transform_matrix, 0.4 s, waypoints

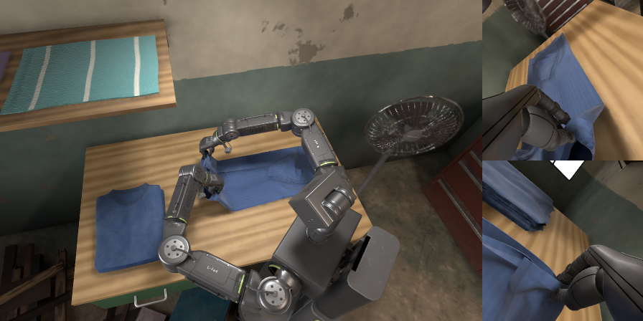R 631 -166 134, 7 5 -100, 81 58 9, 0, tips 13 31 105, 18 43 106, 5 43 107, -10 38 102, -23 40 92. L 479 -40 133, 4 8 -100, 46 89 9, 1, tips 13 -29 105, 19 -43 106, 2 -42 105, -10 -40 103, -23 -40 92. Base. Camera 74 395 1202, 32 -48 -82, -82 -57 2
right matrix: -0.584 0.808 0.075 0.631 0.812 0.582 0.050 -0.166 -0.003 0.090 -0.996 0.134; gripper: 0.000; thumb: 0.013 0.031 0.105; index: 0.018 0.043 0.106; middle: 0.005 0.043 0.107; ring: -0.010 0.038 0.102; little: -0.023 0.040 0.092
left matrix: -0.890 0.455 0.036 0.479 0.457 0.886 0.080 -0.040 0.004 0.087 -0.996 0.133; gripper: 0.001; thumb: 0.013 -0.029 0.105; index: 0.019 -0.043 0.106; middle: 0.002 -0.042 0.105; ring: -0.010 -0.040 0.103; little: -0.023 -0.040 0.092
base: 0.000 0.000 0.000

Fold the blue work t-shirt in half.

right matrix: -0.587 0.807 0.064 0.630 0.810 0.585 0.046 -0.168 0.000 0.078 -0.997 0.138; thumb: 0.017 0.064 0.087; index: 0.015 0.022 0.095; middle: 0.004 0.030 0.100; ring: -0.010 0.039 0.103; little: -0.024 0.041 0.092
left matrix: -0.890 0.456 0.032 0.478 0.457 0.887 0.070 -0.043 0.004 0.077 -0.997 0.137; gripper: 0.000; thumb: 0.017 -0.064 0.087; index: 0.015 -0.026 0.097; middle: 0.004 -0.034 0.100; ring: -0.009 -0.035 0.101
